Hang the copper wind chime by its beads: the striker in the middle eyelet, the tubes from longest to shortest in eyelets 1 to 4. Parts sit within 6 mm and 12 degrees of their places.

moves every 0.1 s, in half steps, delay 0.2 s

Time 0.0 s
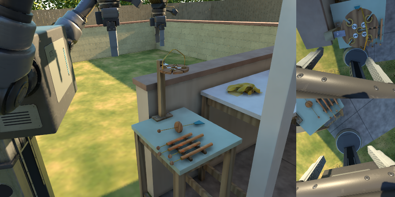C524 R474532420500600500514500401110e469451353 L514544517500600500514500401110e453470531

hold
B502500504
B506500514
B511500528
L502502505 B516501542
B520501553
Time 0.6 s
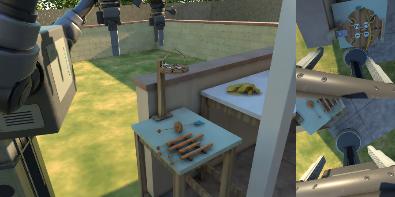C524 R475532422500600500517500401110e471451355 L512543520500600500517500401110e452470532

R501500507 L499502506 B524501561
B526502568
B528502573
B528502572
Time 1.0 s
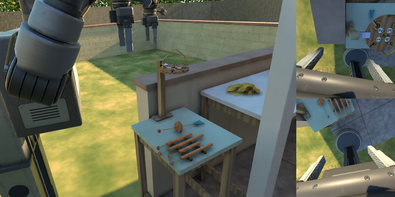C524 R482532441500600500536500407110e492451375 L499544544500600500536500407110e436470544

B528502569
B526502565
B523501557
B518501547
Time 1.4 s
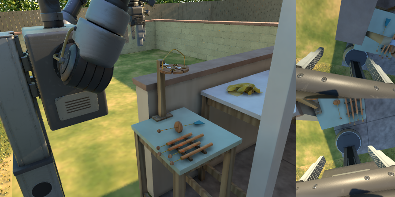C524 R486532460500600500553500415110e506451394 L483544564500600500553500415110e423470551

B513501536
L500498496 B508501522
B504500508
R503500495 L503498495
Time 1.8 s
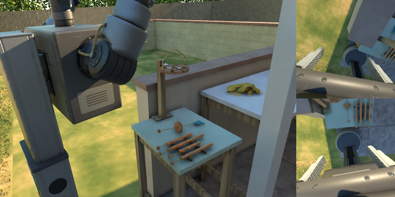C524 R486532473500600500564500423110e517451414 L469544577500600500564500423110e409470556

R503500495
hold
hold
L499500502
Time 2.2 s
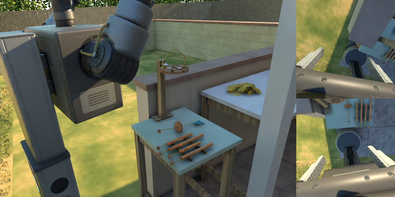C524 R486532473500600500564500423110e517451414 L469543576500600500564500423110e410470556

hold
hold
R501502498500502500460
R503510499501510503460
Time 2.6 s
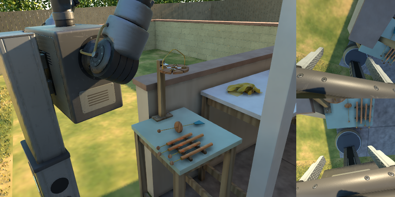C524 R486532473500600500564500423110e517451414 L469544576500600500564500423110e410470556

R507520499501520507460
R512532499500528509462
R517538498499534511500
R518542496499536511500
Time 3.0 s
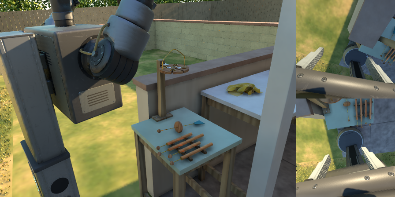C524 R487535473497600501556502417073e520452415 L469543576500600500564500423110e410470556

R518542496499538511500
R519542494498536512500
R519542494498536512500
R520542492499536511500
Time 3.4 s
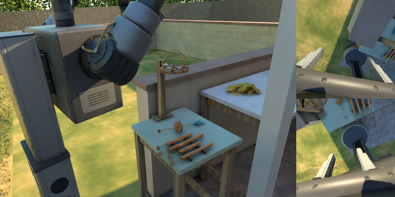C524 R491546472487599502528505404057e534462416 L469543576500600500564500423110e410470556

R520540492497536510500
R519540494496536512500e538534492
R519540494496536512500
R520542492495536511500
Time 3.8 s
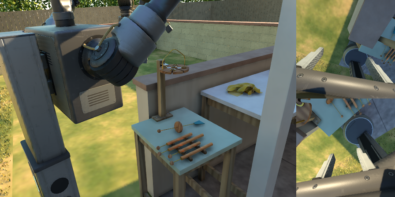C524 R495554471481598504503504400057e541468415 L469544576500600500564500423110e410470556

R519542494495536511500
R521540495495536511500
R519540494495536511500
R519542494495536511500
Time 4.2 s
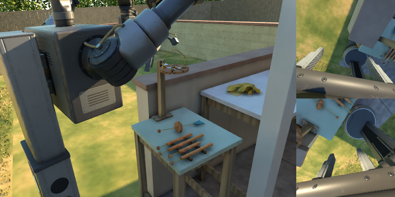C524 R499563470474596506476500403057e550476413 L469544576500600500564500423110e410470556

R519542494495536511500
R520540497495536511500
R519542498493536510500e524536488
R517542498493536510500e522536489
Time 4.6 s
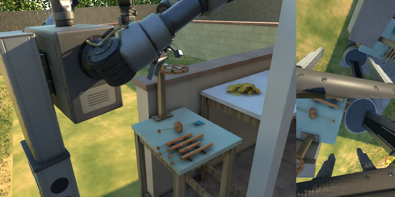C524 R504573468467594511448491415057e559488409 L469543576500600500564500423110e410470556

R517542498492536512500e523540485
R519542498492536512500
R518542500494534512500
R518544500494534512500
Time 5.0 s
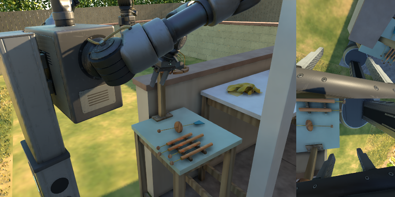C524 R508582468463592514428481433057e564497407 L469544576500600500564500423110e410470556

R518542500492536512500
R517542502492536512500
R516544504492536512500
R516544504492534512500
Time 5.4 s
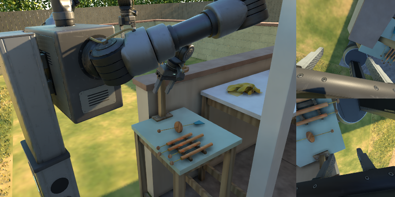C524 R512592468459589519415470456057e568507403 L469544576500600500564500423110e410470556

R516544504491534513500
R516542504491534513500e510538485
R516544504491536513500e507538486
R515542506493534514500
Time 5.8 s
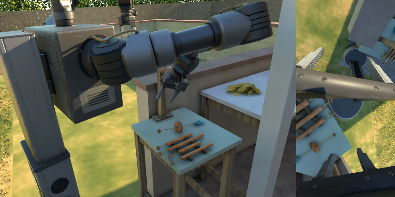C524 R516602469456586524411459481057e571517400 L469544576500600500564500423110e410470556

R514544507493534514500
R514544507491534513500
R514544507491534513500
R514542507493534514500
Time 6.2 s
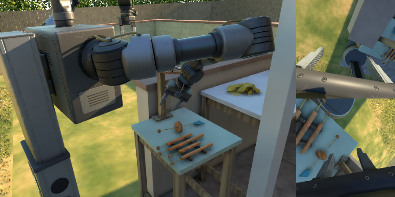C524 R519611471454583530414450507057e572527397 L469543576500600500564500423110e410470556

R513542509492534516500
R513544509492534516500
R512544511492534516500
R512544511494532517500
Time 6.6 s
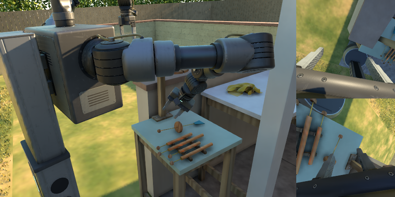C524 R522621473453580537426441532057e573537394 L469543576500600500564500423110e410470556

R512542511494532517500e497536487
R511544510494534517500
R510542512494532517500
R509538514493532519500
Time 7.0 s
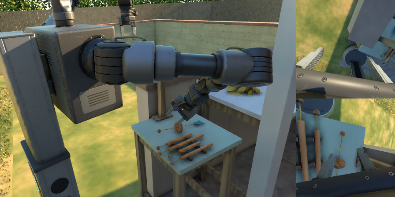C524 R525631475453576545445435552057e572546392 L469543576500600500564500423110e410470556

R507536513493532519500
R503528511494528515500
R501518507498520512500
R500508504498512508500
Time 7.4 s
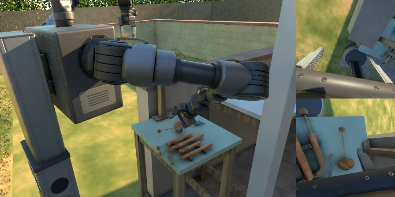C524 R526638477453573550465432565057e571553390 L469544576500600500564500423110e410470556

R501502503
hold
hold
R494514508501500498474
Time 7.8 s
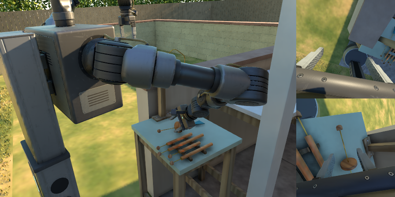C524 R526639478454571553473432568057e570556389 L469543576500600500564500423110e410470556

R489530517
R483540525
R478540529
R480532526
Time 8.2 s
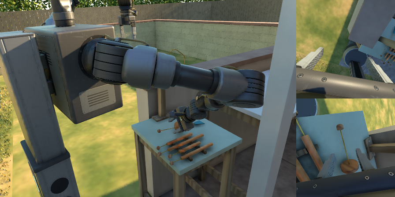C524 R524645482454571553473432568038e569561393 L469543576500600500564500423110e410470556

R484524519
R491512509
hold
hold
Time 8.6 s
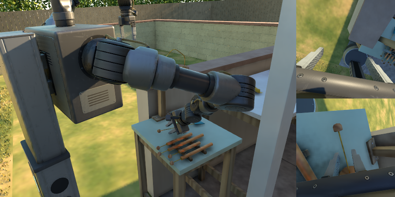C524 R521650486454571553473432568031e566565398 L469544576500600500564500423110e410470556

R500500500500500500470
hold
hold
hold
R498498499
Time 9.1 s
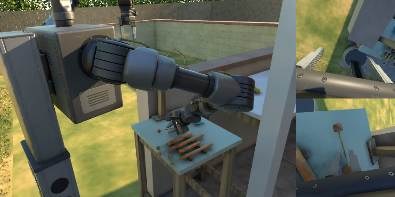C524 R521650486454571553473432568012e566565398 L469544576500600500564500423110e410470556

R500486500
R501472498499500502500
R502458496495500509500e511470497
R502448496491500518500e512464499
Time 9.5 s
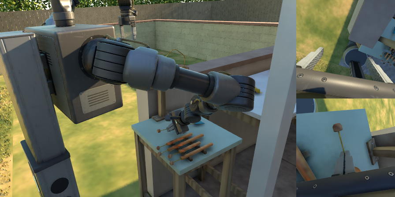C524 R521648486454571553473432568002e567564398 L469544576500600500564500423110e410470556

R505444496485500524500e511464501
R505444494483500529500e508468502
R508442493482500531500e507470504
R510442494482500531500e505474503
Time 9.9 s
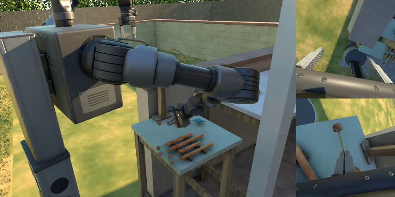C524 R521637485444568548483434573002e569556398 L469544576500600500564500423110e410470556

R513442493482500531500e504478505
R514444494482500531500e504478506
R516446495482500531500
R520444497480500530500
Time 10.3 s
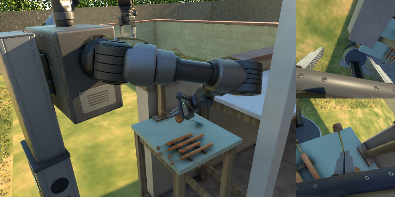C524 R523626484431560540496441581002e570552398 L469543576500600500564500423110e410470556

R521444498480500530500
R521446498482500531500
R522446500482500531500
R523446503482498531500
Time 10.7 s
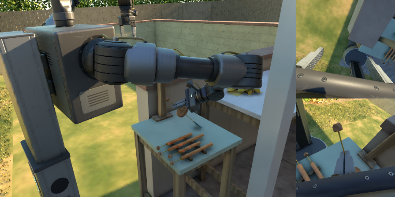C524 R528613483417546532510456589002e571548401 L469544576500600500564500423110e410470556

R524444506482498531500
R523446507482498531500
R523444512482498531500
R522446514482498531500
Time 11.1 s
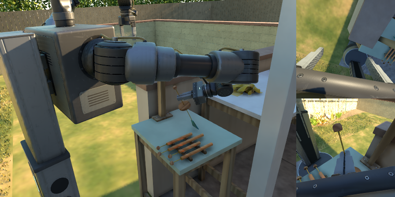C524 R533601483408530526518473594002e570546408 L469544576500600500564500423110e410470556

R520450513482496531500
R518454514484496530500
R511464513486496527500
R507476508489498521500
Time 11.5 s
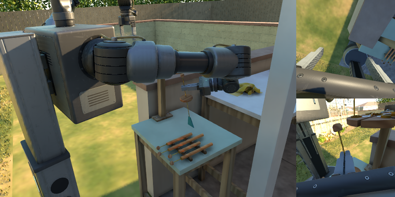C524 R538589486403511521520491597002e567545418 L469543576500600500564500423110e410470556

R504488505494498512500
hold
hold
R498500499
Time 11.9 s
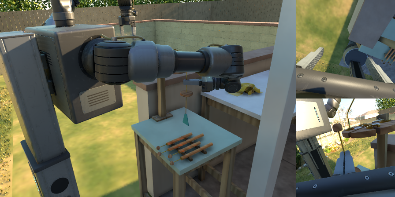C524 R540585488402500519519500598002e565546422 L469544576500600500564500423110e410470556

R497498501
R494498508
R489498517501502498500
R485500524
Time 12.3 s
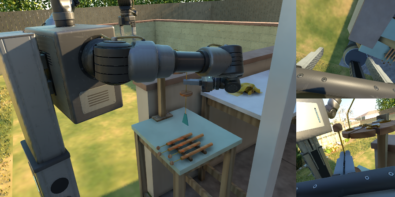C524 R539585488402500519519500598002e565546422 L469543576500600500564500423110e410470556

R484500526
R483500529
R481498533
R476498537
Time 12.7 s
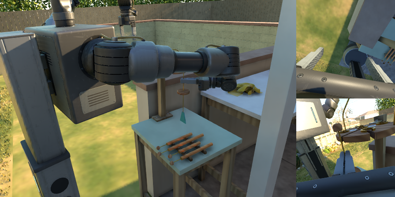C524 R536585494402500520520499598002e563547426 L469544576500600500564500423110e410470556

R474500541
R474500543
R474500541
R480502535
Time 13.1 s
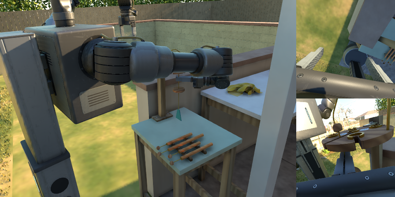C524 R531585503402500520520499598002e559549433 L469544576500600500564500423110e410470556

R484504526
R490508515
R497512505
R499514502
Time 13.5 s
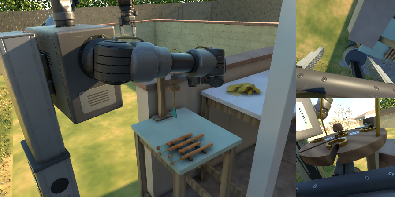C524 R527585509402500520520499598002e556550437 L469544576500600500564500423110e410470556

R497512501
R498508499
R500502500
hold
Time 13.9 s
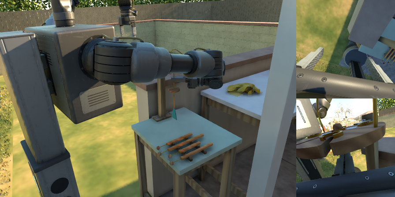C524 R527588509402500520520499598002e555552439 L469544576500600500564500423110e410470556

hold
R500502500498500499528
hold
hold
hold
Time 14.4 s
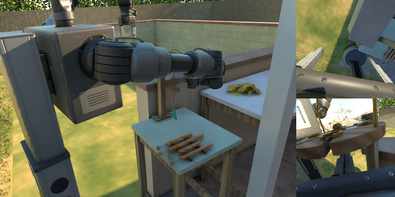C524 R527588509402500520520500598007e555552439 L469543576500600500564500423110e410470556

hold
hold
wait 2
R516502490503498490500
R533506479507496479500
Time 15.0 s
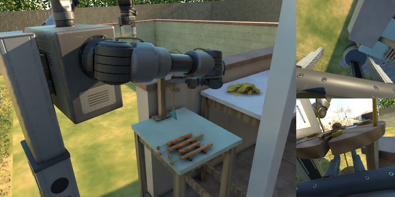C524 R527588509402500520520500598030e555552439 L469543576500600500564500423110e410470556

R538510457507494470500
R532514438507492465500
R525518425508490463500
R513524421508488463500
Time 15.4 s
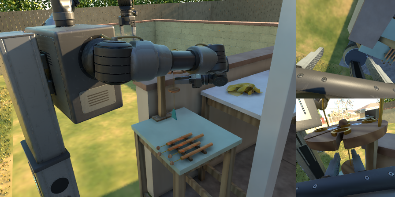C524 R533590502403516517516493598030e560542433 L469544577500600500564500423110e410470556

R502530422506488463500
R496534424506488463500
R493540427505486464500
R489544429505486464500
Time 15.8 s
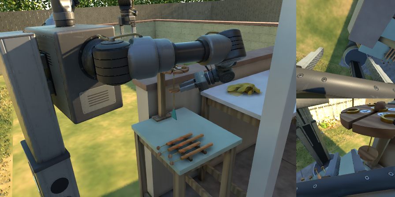C524 R536595488409539512507485599030e566533422 L469543576500600500564500423110e410470556

R487550433505484464500
R486556436505484464500
R485560443505484464500
R484562449504482466500
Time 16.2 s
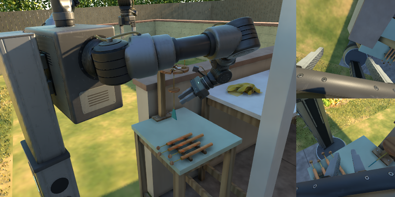C524 R533606471423564504490481598030e570524410 L469543576500600500564500423110e410470556

R484566453501482467500e505514494
R484570458502482465500e503526499
R484572465502482465500e499530511
R486572470500482466500e495538522
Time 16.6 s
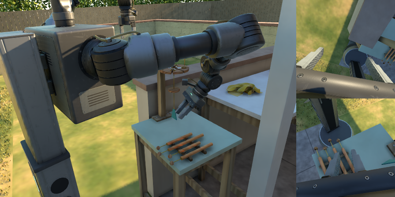C524 R530618461439579498475483595030e570525409 L469543576500600500564500423110e410470556

R488570476500480466500
R491562482499480468500
R495548488499484472500
R496534494498488479500
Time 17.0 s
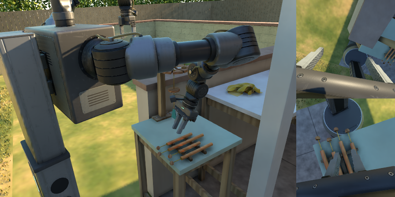C524 R527634454462592492458491590030e569532413 L469544576500600500564500423110e410470556

R498518495499492488500
hold
hold
hold
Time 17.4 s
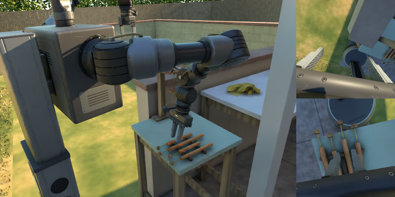C524 R526642452478597487448499586030e567535421 L469544577500600500564500423110e410470556

R494516499e499522502
R488532496498502499500e498544499
R486544493e496550500
R488548492
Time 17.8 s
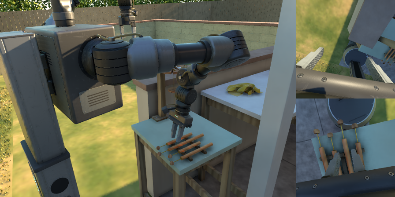C524 R525643452478597488448499586030e567537421 L469544576500600500564500423110e410470556

R489544495
R491532495
R496514498
R498504499
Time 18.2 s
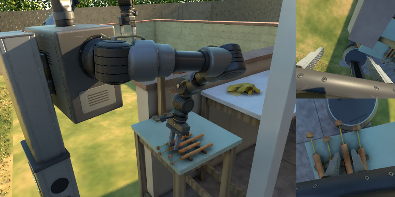C524 R523653451478597487449500586030e565547421 L469544576500600500564500423110e410470556

hold
hold
R500500500500500500471
hold
hold
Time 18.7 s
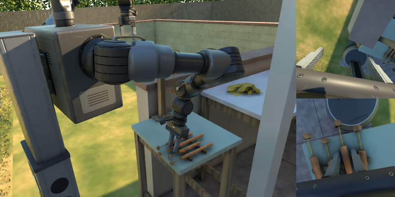C524 R522655450478597487449500586030e565548421 L469544576500600500564500423110e410470556

hold
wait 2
R500494500
R500484500
R497472505502506501500
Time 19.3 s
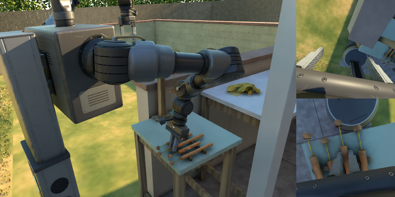C524 R522655450478597487449500586015e565548421 L469544576500600500564500423110e410470556

R494462512505512507500
R493456521511520513500
R490458529514526516500
R487462534516528517500
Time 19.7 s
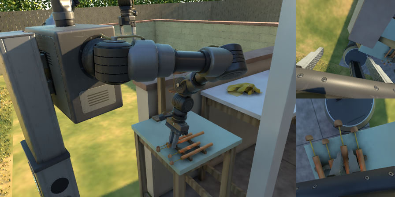C524 R521649452474596491455496589015e568544416 L469544577500600500564500423110e410470556

R485464537515528519500
R484466539514530521500
R485468542514530521500
R485468542515528519500e506508463
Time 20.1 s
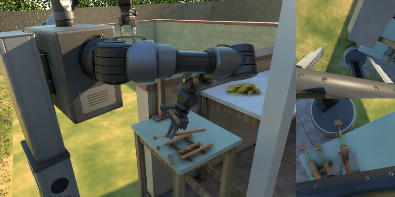C524 R519640460461592508476481595015e570545406 L469543576500600500564500423110e410470556

R485468542514528521500e504510466
R485468542514528521500
R487470543514530521500
R486468545515530523500
